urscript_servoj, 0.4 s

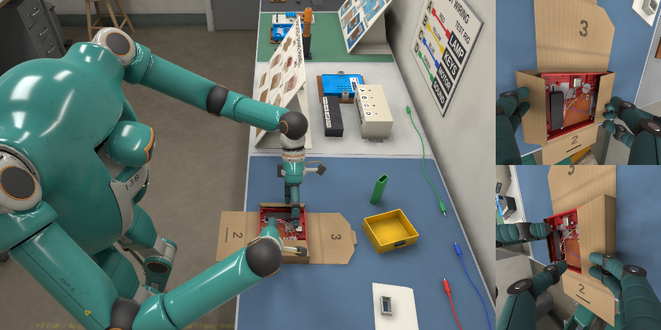R joints 43 28 -20 89 73 -85 124, 488 -61 60, 2 66 -75, 5 -75 -66, 31, tips 0 -25 145, 12 24 147, -12 23 146. L joints 56 25 -30 81 63 -85 141, 533 30 63, 9 -47 -88, 12 -87 48, 117, tips 0 57 145, 12 -77 141, -12 -78 140. Torso joints 480. Base. Camera 534 -596 881, -13 69 -72, 99 15 -3
servoj([0.7521, 0.4840, -0.3482, 1.5593, 1.2680, -1.4866, 2.1610]) # right
rq_move(192) # right
set_thumb([0.000, -0.025, 0.145]) # right
set_index([0.012, 0.024, 0.147]) # right
set_middle([-0.012, 0.023, 0.146]) # right
servoj([0.9738, 0.4376, -0.5312, 1.4188, 1.1006, -1.4819, 2.4623]) # left
rq_move(18) # left
set_thumb([0.000, 0.057, 0.145]) # left
set_index([0.012, -0.077, 0.141]) # left
set_middle([-0.012, -0.078, 0.140]) # left
set_torso([0.480])
set_base([0.000, 0.000, 0.0000])

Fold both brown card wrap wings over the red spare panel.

servoj([0.7517, 0.4841, -0.3474, 1.5561, 1.2672, -1.4843, 2.1569]) # right
rq_move(185) # right
set_index([0.012, 0.025, 0.146]) # right
set_middle([-0.012, 0.028, 0.148]) # right
servoj([1.1935, 0.3132, -0.6722, 1.1392, 1.0009, -1.5942, 2.4839]) # left
rq_move(63) # left
set_index([0.012, -0.049, 0.148]) # left
set_middle([-0.012, -0.058, 0.146]) # left
set_base([0.000, 0.000, -0.0001])
